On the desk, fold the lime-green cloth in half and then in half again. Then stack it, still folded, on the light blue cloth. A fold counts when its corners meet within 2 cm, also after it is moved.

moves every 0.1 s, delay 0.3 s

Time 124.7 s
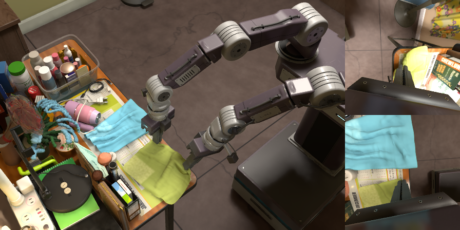C555 R487791430495600495568507573002e544700459 L512782400456590495422459453003e599694411

hold
hold
R504500502500501500500 L504498500500499500500
R507496504500502499500 L507496501500498500500
R511489507501504499500 L512491502500496500500
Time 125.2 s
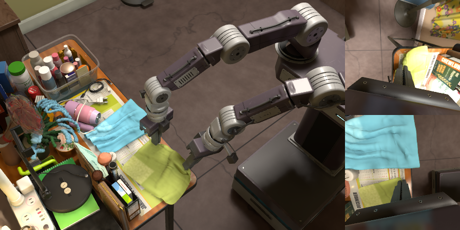C555 R486791429495600495568507573002e543702459 L512782400456590495422459453003e599694411

R516482510501505499500 L517488503500495500500
R519477512501506499500 L520486504500494500500
R520476513502507498500 L521487503500494500500
R519477513502507498500 L520487503500493500500
R518478513502507498500 L520488503500493500500
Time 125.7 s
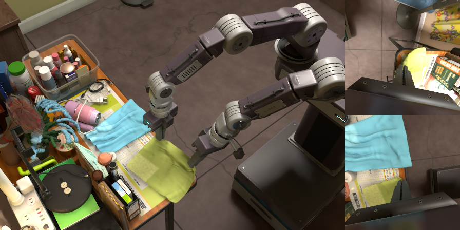C555 R492786433496600496573505568002e546688460 L518778401457590492425459448003e602684413

R518478513502507498500 L520488503500494499500
R517479512502506498500 L519489503500495499500
R513484509501504498500 L515491502500496499500
R509490506501503499500 L510494501500497500500
R504495503 L505497500500498500500
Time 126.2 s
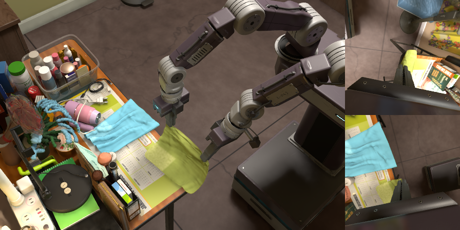C555 R500775439499600499581502559002e550676463 L527772402458590487431459440003e607674415

hold
R501499501
hold
hold
hold
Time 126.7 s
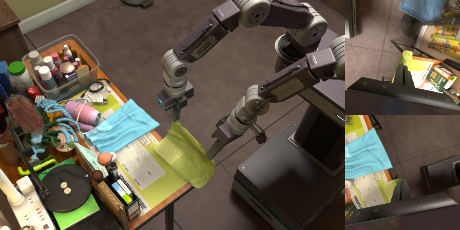C555 R503772441500600500583500556002e553671464 L530770403458590486433459437003e609670416

R497494497 L498495497
R492489493 L494490494
R485482487 L489483489
R480476482500500501500 L484477484
R477472480499500502500 L480473482
R476470479498500503500 L479472482
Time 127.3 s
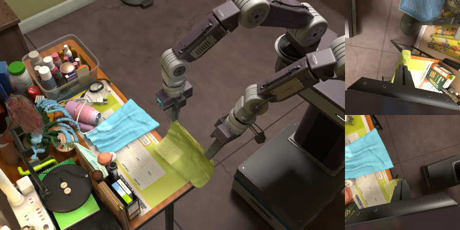C555 R501770439500600500583500556002e553672464 L529769402459590486433459437003e609670415

R477469480497500506500 L478470481
R478469482496500508500 L478469480
R478473483495500510500 L477471479499500503500
R478478482494500511500 L476477479498500507500
R480486483494500511500 L476485480497500509500
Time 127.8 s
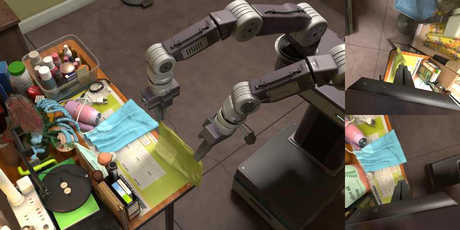C555 R488754428494600497583507556002e549682460 L517754392459590486433460438003e606677410

R483494487495500509500 L480493483497499509500
R494503496498501504500 L492503492499499504500
R506511505502501498500 L504511503500500499500
R516517514505500493500 L515518513501500494500
R522521519506500490500 L522521518501500492500
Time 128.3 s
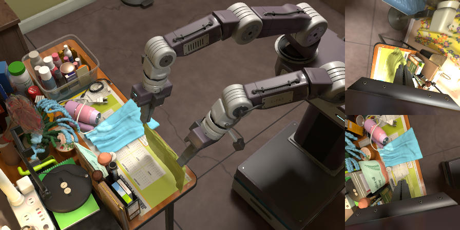C555 R478747421479597487580525555002e549682459 L505746383450585484438451439003e602686406

R526524522506500490500 L525523521501500494500
R527525523505500491500 L526523521501500497500
R527525522504500493500 L526523520
R526524521503500494500 L524523519
R524522519502500496500 L522522517500500499500
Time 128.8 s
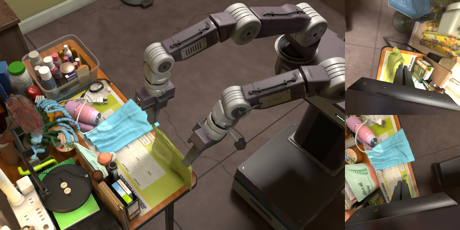C555 R487758429492600496583509556002e549681461 L514757391458589485433458438003e605679410

R521520517 L519520515
R516514513 L515515511
R511509509501500500500 L510510507
R506504505 L505504503
hold
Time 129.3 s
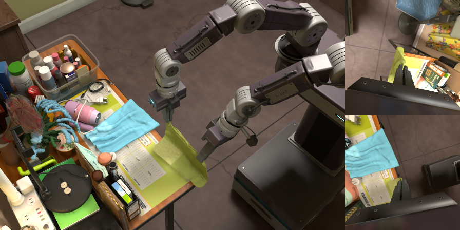C555 R499770438500600499583501556002e551674464 L524768400458590486433459438003e607674414

hold
R498494498 L499496497
R494489494 L496491494
R488481489500500501500 L491486490
R483475485 L486481487
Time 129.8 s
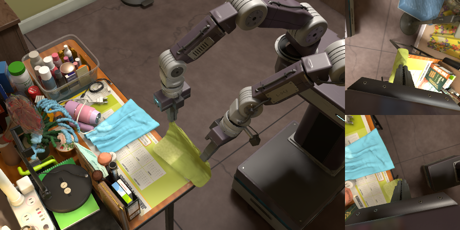C555 R500772440500600500583500556002e552673464 L526770401459590486433459438003e607674415

R480471483499500502500 L482478485
R479470483499500503500 L481476484500500501500
R480469483498500505500 L479474483499500502500
R480470484496500508500 L478474482499500504500
R479474485495500510500 L475477481498499507500
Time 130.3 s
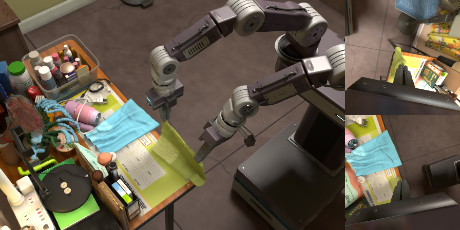C555 R493762434499600499583502556002e550678462 L519763396459590486433460438003e606676412

R479479485494500511500 L473480480498499510500
R479487485494500511500 L472487479497500512500
R480492485495500511500 L473492480496500514500
R485496488496500509500 L479496484497500512500
R490497493497500506500 L486497489498500508500
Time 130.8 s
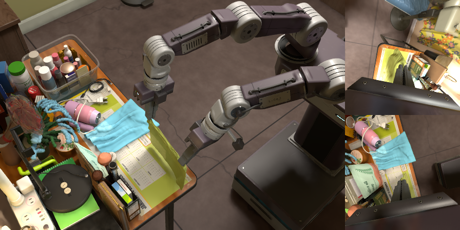C555 R481748425483598491581519555002e549681460 L505750386449585484438451438003e602687407

R496498497498500503500 L494497494498500505500
L499498498
hold
hold
L502500500
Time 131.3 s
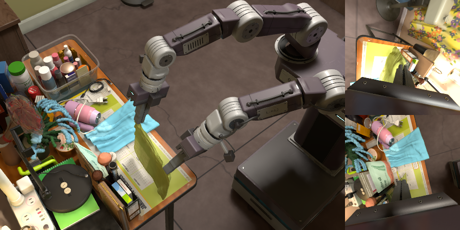C555 R474746421473595485579530554002e549681460 L496749379438576481445441441003e601690405

hold
hold
hold
hold
hold
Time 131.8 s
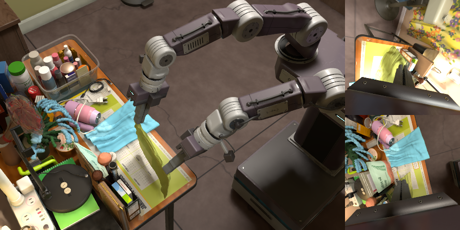C555 R474746421473595485579531554002e550680460 L496749380437576481446440441003e601690406

hold
hold
hold
hold
hold
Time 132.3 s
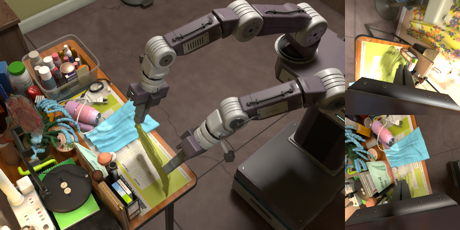C555 R474746421473595485579531554002e550680460 L496749380437576481446440441003e601690406

hold
hold
hold
hold
hold
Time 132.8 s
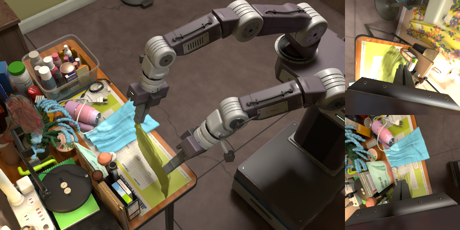C555 R474746421473595485579531554002e550680460 L496749380437576481446440441003e601690406

hold
hold
hold
hold
hold
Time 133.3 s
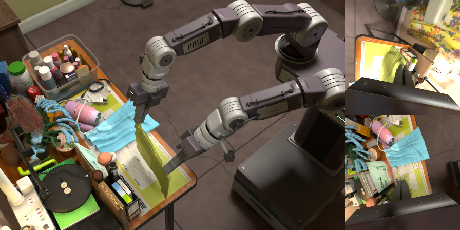C555 R474746421473595485579531554002e550680460 L496749380437576481446440441003e601690406

hold
hold
hold
R504502502501500499500 L505503502501500498500
R507505505502500497500 L509509505501500496500
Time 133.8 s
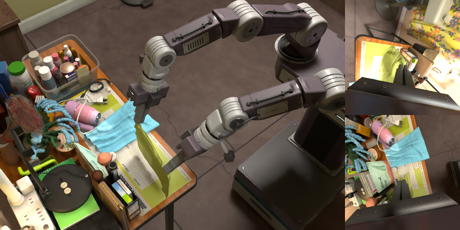C555 R474746421473595485579531554002e550680460 L496749380437576481446440441003e601690406

R512511508503500495500 L514517510501500493500
R515515511504500493500 L519522514502499491500
R519518514505500491500 L522525516503499490500
R522520516506500490500 L524525517503500490500
R524522518506500490500 L525524517502500491500
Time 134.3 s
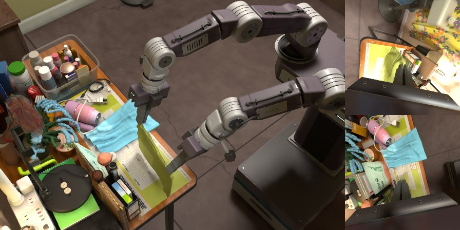C555 R477750423478597488580524554002e549682460 L500754382443580482442445440003e601690407

R525522519505500490500 L526522517501500493500
R526522519504500492500 L525519517501500494500
R526521518504500494500 L524518516501500496500
R524520516 L522516515
R521517514 L521514513500500499500
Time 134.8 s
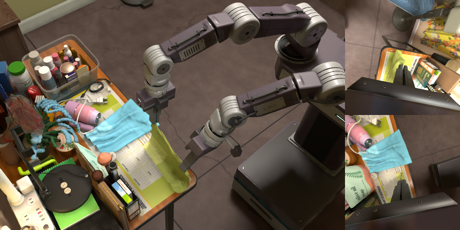C555 R488762431496600497583505556002e548682461 L512767391456588485435457438003e602685411

R516512511 L516510510
R511507508 L510506506
R505503504 L506503503
R502501501
hold
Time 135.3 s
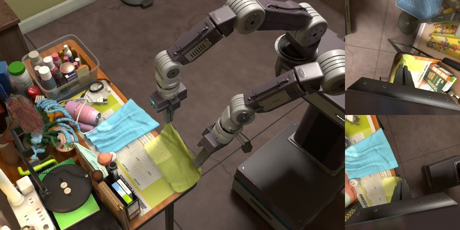C555 R498771439500600500583501556002e551675464 L521775398458590486434459438003e604680413

hold
hold
R497499498500501501500 L499499498502499500500
R493501494499502502500 L496500495504497501500
R487503488498503503500 L492501491507495502500
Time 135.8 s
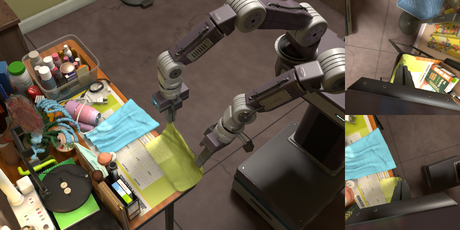C555 R499772439500600500583500556002e551675464 L522775399458590486433459438003e604680414

R481505483497505505500 L490502488509493503500
R479508481497505506500 L488504487511492504500
R479511482497505506500 L487506486512492504500
R481514483497505505500 L486509486512492504500
R483516485497504505500 L487511486511492504500
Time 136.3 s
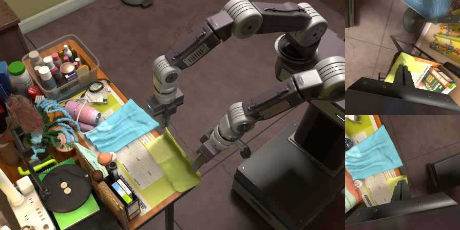C555 R492774434495600497586506551002e549679462 L518776395457590492440465428003e603684410

R485518487497503504500 L489513487510493503500
R487519489498503504500 L490514489508494503500
R490518491 L492514492505496502500
R493516494499501502500 L495512494503497502500
R497511497 L498508497
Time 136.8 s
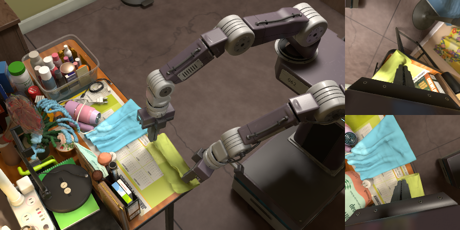C555 R483783426487599493588515544002e546692458 L510782388452588504452478415003e601696402

R499506499 L500504498
hold
R501500500
hold
hold
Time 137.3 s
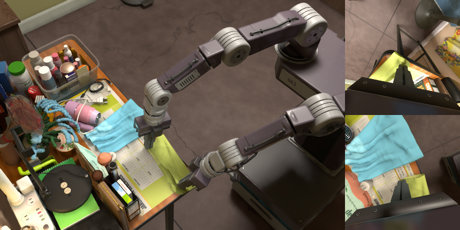C555 R479790423485599492589517543002e544702457 L508787386450586506456480412003e600707399

hold
L500499498500500501500
L497499495499500503500
L495499494499500503500
L495498494499500503500
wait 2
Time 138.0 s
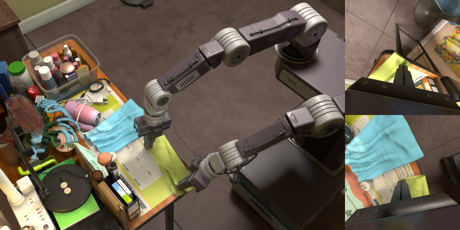C555 R479790423485598492589517543002e544703457 L506788385448585505456479413003e600708399

L502498500500500501500
hold
hold
hold
R502499501500500500512
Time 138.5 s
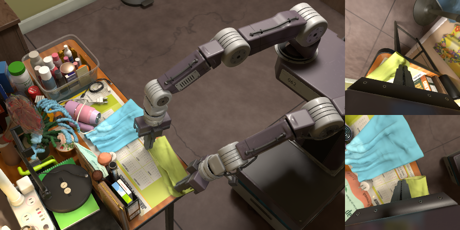C555 R479790423485598492589517543002e544703457 L505787384446584505456477413003e600710398

hold
hold
hold
R501495499500500501504
R499488498
R499482495499499501496
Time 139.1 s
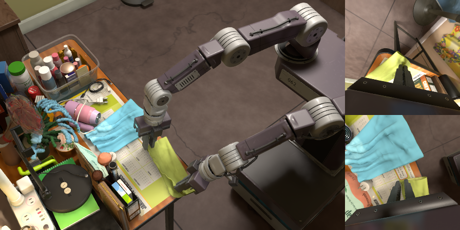C555 R479790423485599492589517543014e544703457 L505787383446584505457477413003e600709398

R501479490499496502500
R506482481499492502491
R512489471499488503500
R516495464498485503500
R518498461498483503500
